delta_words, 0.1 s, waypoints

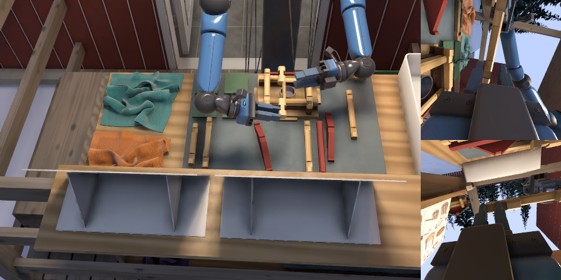R 125 1158 887, 97 25 -7, 7 1 100, 19. L 209 1162 1026, -98 0 -19, 0 -100 0, 32. Base. Camera 1366, -6 82 57, 100 7 0

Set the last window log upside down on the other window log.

R tipaway 0 close 19 L left 21 down 2 away 2 tipaway 0 B500500500
